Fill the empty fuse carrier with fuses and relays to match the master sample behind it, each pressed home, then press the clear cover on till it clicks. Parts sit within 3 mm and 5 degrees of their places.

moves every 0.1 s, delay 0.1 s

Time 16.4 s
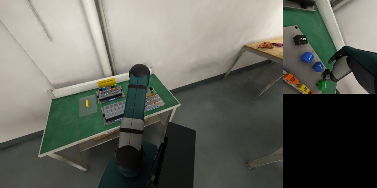C546 R511683453538591514464500593023t515520625i515573626m506544574e497572357 E432546

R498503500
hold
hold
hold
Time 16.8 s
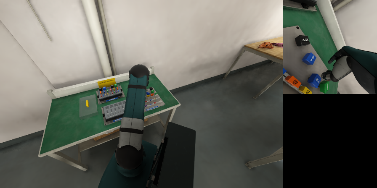C546 R511684453537592514465500593023t515520625i515573626m506544574e497573357 E432546

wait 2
R499489497501502502500
R497479494502505505500
R495480489504512511500
R495486487506518517500
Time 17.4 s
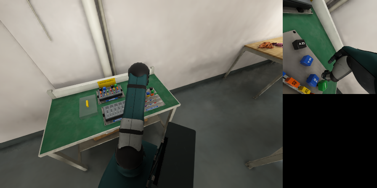C546 R509678450531594515474494596023t515520625i515573626m506544574e496567354 E432546

R497493490507521520500
R499498493507521521500
R500500495507521521500
R501500495508521521500
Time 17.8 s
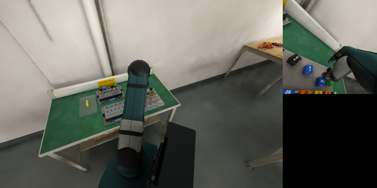C546 R507676447506598519510480598023t515520625i515573626m506544574e497563351 E432546

R501501494508521522500
R501501494508520522500
R500501494508519522500
R500502493509519523500
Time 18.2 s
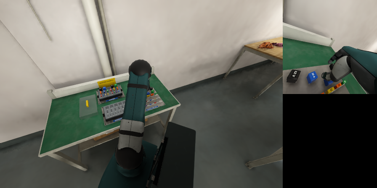C546 R507676445481592533546478586023t515520625i515573626m506544574e498563351 E432546

R500502493509519523500
R500502494509518523500
R500503494508516522500
R499506493508514521500
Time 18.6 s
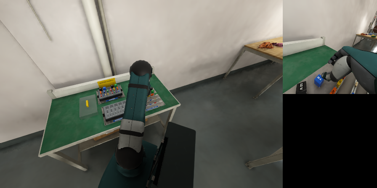C546 R506677442463576553573490567023t515520625i515573626m506544574e499564352 E432546

R497512492507511517500
R496518492504507512500
R497518493502503506500
R497515495
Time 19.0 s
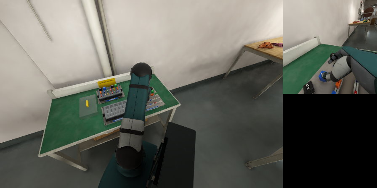C546 R504683439456564563582500558023t515520625i515573626m506544574e500570355 E432546

R498508497
R500502499500500500500
hold
R500500500
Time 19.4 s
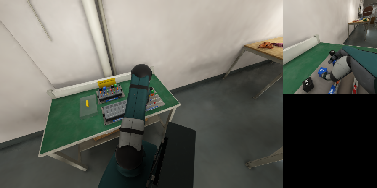C546 R504685439456564563582500558023t515520625i515573626m506544574e500571356 E432546

hold
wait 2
R496504506498498499500
R492507512497496498500
R491509514496496497500
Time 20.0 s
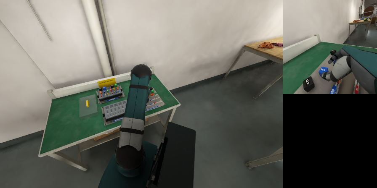C546 R502686441455566560580500560023t515520625i515573626m506544574e499573357 E432546

R492510512497496497500
R495511506
R498510502499499500500
R500505500
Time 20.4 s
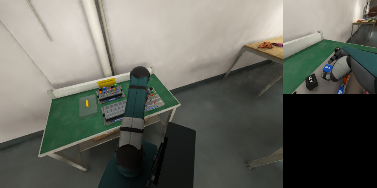C546 R500691445455569556578500563023t515520625i515573626m506544574e498577359 E432546

R500502499500500500500
Rt501507500i500495500
hold
Rt500507500i500495500
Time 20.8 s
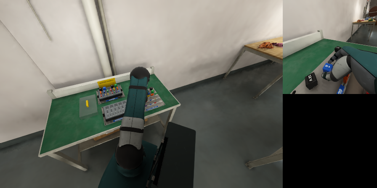C546 R500692444455569556578500563017t515525625i515570626m506544574e498577360 E432546

Rt500505500i500494500
Rt500505500i500494500
Rt500501499i500498499
Rt500505498i500495498m500500499
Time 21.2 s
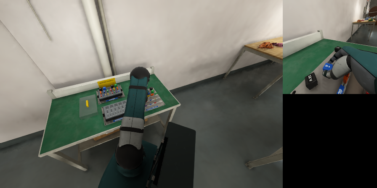C546 R500692444455569556578500563013t515527625i515567626m506544574e498577360 E432546

Rt501509497i501491497m500500497
Rt501511497i501490497
Rm500500497
Rm500500497
Ri501491498m500500497
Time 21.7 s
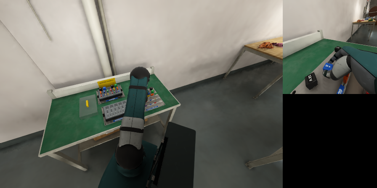C546 R500692444455569556578500563012t515528624i515567625m506544570e498577360 E432546

Rm500500497
R500500500499500499500t500509498i501492498m500500497
R500500501496497496500t500507499i501493499m500500497
R500499502492494493500t500506499i501494499m500500497
R499499502489491490500t500505499i501495499m500500497
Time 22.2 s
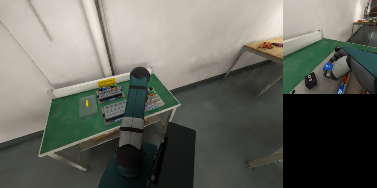C546 R500692445456574552576500565012t515528624i515567625m506544567e498576359 E432546

R499499503488489488500t500504499m500501498
R499499503487486487500i500496499m500501500
R498499503487484485500t500504499m500500501
R498499503488480483500t500504499m500500502
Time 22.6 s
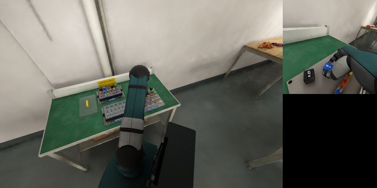C546 R500692445464589529562500578013t515528624i515567625m506545565e497573358 E432546

R498499503490478482500
R497500503491476482500m500500502
R496500503493475482500t500503499
R496500502495475482500
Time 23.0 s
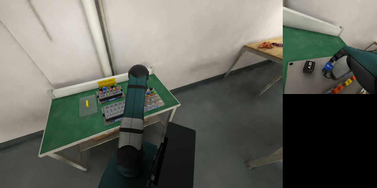C546 R499692445484599505532500595013t515528624i515567625m506544566e495573358 E432546

R497501500497476483500m500500501
R497501500499478485500
R497501500500482487500i501497500
R498501500500489492500
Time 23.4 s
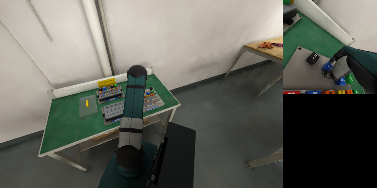C546 R499692445509600501497500600013t515528624i515567625m506544567e494573358 E432546

R499500500500498498500
R501500500500508506500
R502500500499514510500
R501500500499511508500
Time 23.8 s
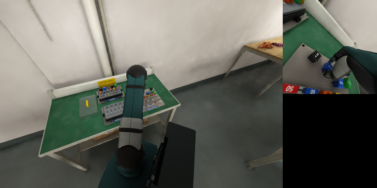C546 R499692445507600500499500600013t515528624i516568626m506544567e494573358 E432546

R501501500500504503500
hold
hold
R500493500t500505500i500495499
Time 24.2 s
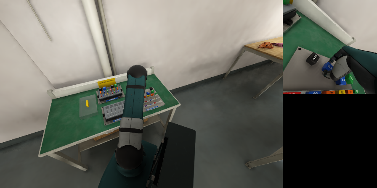C546 R499692445503600500506500600013t515528624i516568626m506544567e494574358 E432546

R500485500t501509498i501491497m500500499
R500476500t501510498i501489497m500500498
R499471499m500500497
R493467495500499500500t501510498m500500497
